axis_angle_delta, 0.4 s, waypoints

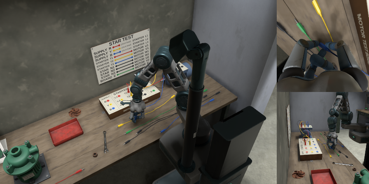R 434 176 812, -3 7 -100, 27 -96 -8, 0, tips 0 -30 161, 23 0 160, 0 -23 98, 2 0 145. Base. Camera -532 624 2006, 67 -32 -67, -49 -87 -7

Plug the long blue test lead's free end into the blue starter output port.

thumb: 0.0 2.8 -0.9; index: -1.7 0.0 -0.7; middle: 0.0 -0.1 0.0; ring: 1.0 0.0 -0.8
base: 0.0 0.0 0.0
